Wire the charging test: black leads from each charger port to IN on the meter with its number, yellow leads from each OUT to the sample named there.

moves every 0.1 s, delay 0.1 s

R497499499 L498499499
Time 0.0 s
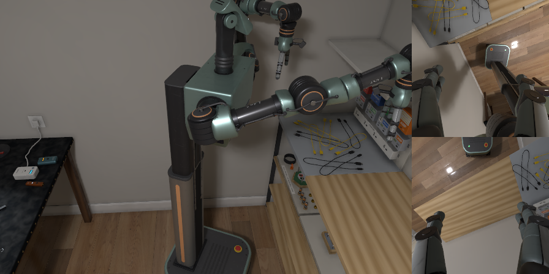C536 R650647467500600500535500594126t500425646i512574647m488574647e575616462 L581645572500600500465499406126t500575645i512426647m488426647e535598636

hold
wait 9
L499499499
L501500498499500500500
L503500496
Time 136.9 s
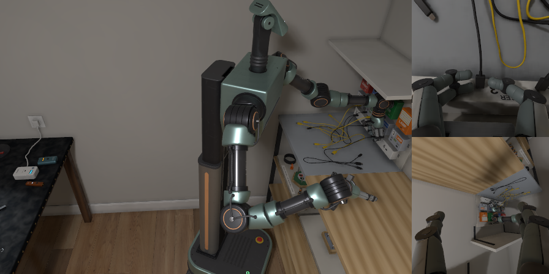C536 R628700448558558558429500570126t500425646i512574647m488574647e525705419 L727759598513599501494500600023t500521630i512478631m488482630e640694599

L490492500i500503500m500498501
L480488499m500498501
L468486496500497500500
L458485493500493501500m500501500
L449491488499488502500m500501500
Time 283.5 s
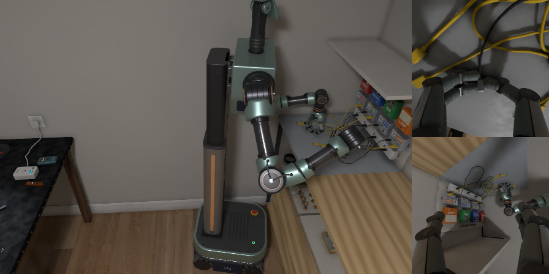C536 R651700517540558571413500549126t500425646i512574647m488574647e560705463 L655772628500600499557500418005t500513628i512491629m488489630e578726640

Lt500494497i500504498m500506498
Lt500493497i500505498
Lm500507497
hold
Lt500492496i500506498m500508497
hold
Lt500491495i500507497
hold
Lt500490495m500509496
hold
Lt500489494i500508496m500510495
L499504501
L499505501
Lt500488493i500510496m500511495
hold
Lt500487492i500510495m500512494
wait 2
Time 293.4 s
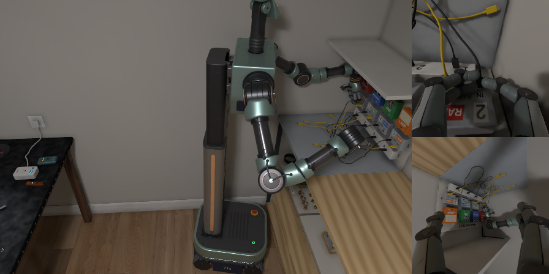C536 R651700517540558571413500549126t500425646i512574647m488574647e560705463 L720742667521597508490494599004t500511629i512491631m488488632e629692654

L506498501
L507498501
hold
hold
Lt500482486i500507497m500522487
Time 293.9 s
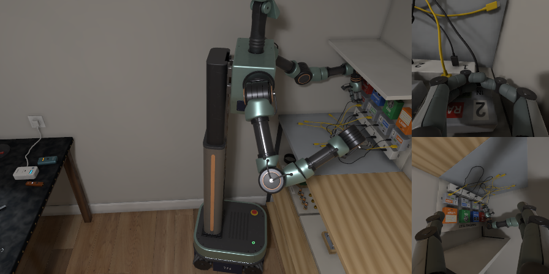C536 R652700517540558571413500549126t500425646i512574647m488574647e560705463 L722742667522597508490494599000t500509629i512501625m488486632e630690654

hold
hold
Lt500482486i500507496m500523486
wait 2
L499499500t500485490i500505497m500519490
L499499500501500500500t500495497i500502499m500507497
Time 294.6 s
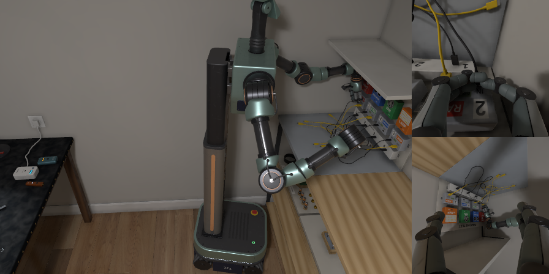C536 R651700517540558571413500549126t500425646i512574647m488574647e560705462 L722742668522597508490494599000t500508629i512502626m488486633e630690654

L499499500503500500500t500501500i500499500m500499500
Lt500503500i500498500m500498500
Lt500504500i500496500m500496500
Lt500505500i500495500m500494500
Lt500507500i500486502m500492498
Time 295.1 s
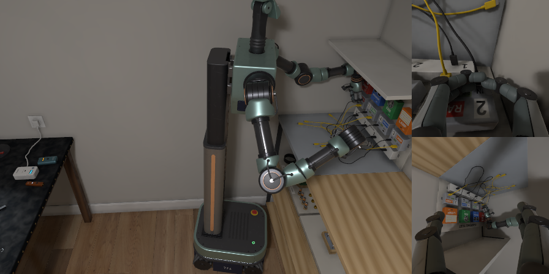C536 R651700517540558571413500549126t500425646i512574647m488574647e560705462 L722742668522597511490491599002t500511629i512499626m488485633e630691653

Lt500507500i500487503
Lt500506501i500489504m500495498
L498498502t500505501i500493503
L498498502t500504500i500495502m500499499
Lt500504500i500496501m500500499
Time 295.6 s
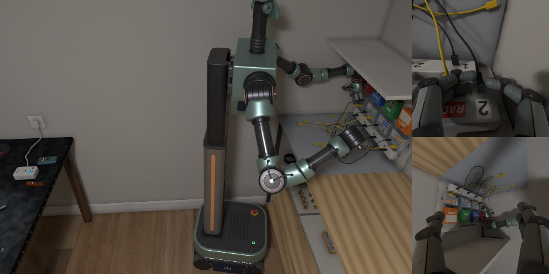C536 R651700517540558571413500549126t500425646i512574647m488574647e560705462 L722742667522597511490491599019t500517630i512485630m488478630e630691653

Lm500501499
Lt500500501i500501500m500503500
L496499501500498499500t500498500m500504501
L494500500500497498500t500498500
L494503500m500504501
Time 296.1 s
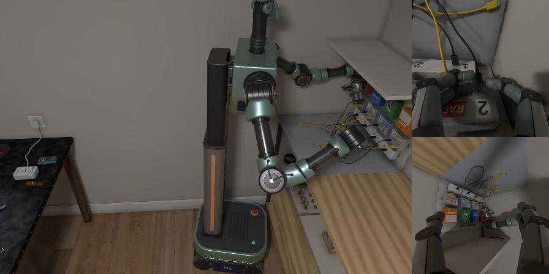C536 R651700517540558571413500549126t500425646i512574647m488574647e560705462 L721742667523597512488491599017t500517629i512484630m488481630e628693653

L497504500i500501500m500501500
L499504500t500495497i500505498m500503498
L499504500t500491495i500508496m500506496
L499503500t500491495m500506497
Lt500504503i500496502m500499503
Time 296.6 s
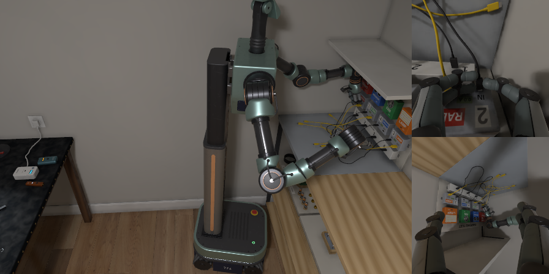C536 R652700517540558571413500549126t500425646i512574647m488574647e560705462 L721744667523597512487491599006t500511627i512489628m488487628e628694653

Lt500506504
Li500495503
Lt500502501i500498501m500497502
Lt500501500
L499500499500500499500m500496502
L498501499499500494500
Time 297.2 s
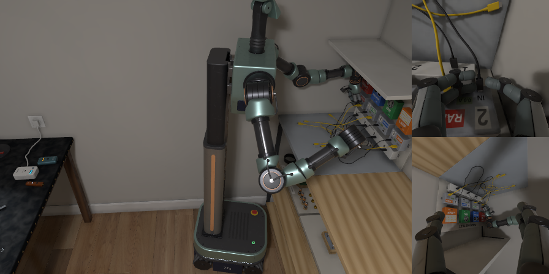C536 R651700517540558571413500549126t500425646i512574647m488574647e560705462 L721744667523597511487491599014t500516630i512485631m488487630e628694653

L497502499498500490500m500495502
L497502499498500492500
hold
Lt500500499
Lm500495502
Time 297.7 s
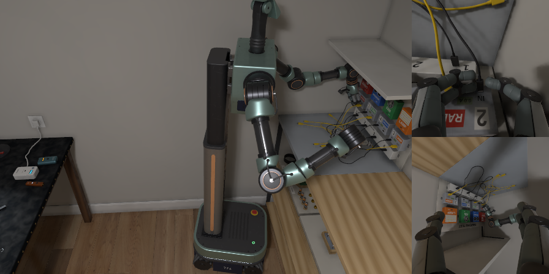C536 R651700517540558571413500549126t500425646i512574647m488574647e560705462 L721745667533594509487495599014t500516630i512485631m488486631e622699656

L499500499m500494502
Lm500494501
Lt500497501i500504500m500502501
Lt500496501i500505500m500504501
Lt500496500i500505500m500505500
Lt500501500i500505500m500500499
Li500505500
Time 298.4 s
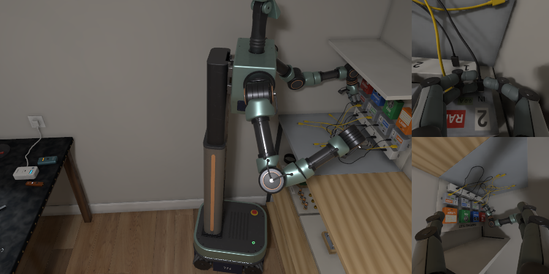C536 R651700517540558571413500549126t500425646i512574647m488574647e560705462 L721745666533594509487495599007t500513630i512489631m488489631e622699656

Li500506499
Lt500496498i500503498m500503499
Lt500487493i500508495m500510496
Lt500481487i500513490m500515492
Lt500480486i500515489m500516490
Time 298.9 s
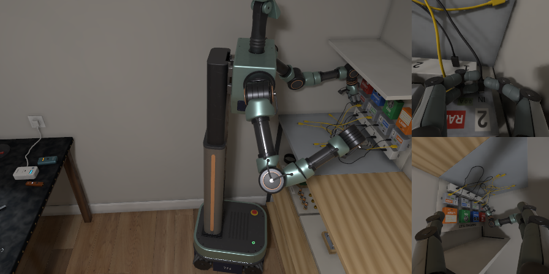C536 R651700517540558571413500549126t500425646i512574647m488574647e560705462 L721745666533594509487495599005t500513629i512492630m488490630e622699656

Lt500482488i500514491m500515491
Lt500486491i500511494m500513493
Lt500487492m500512493
hold
hold
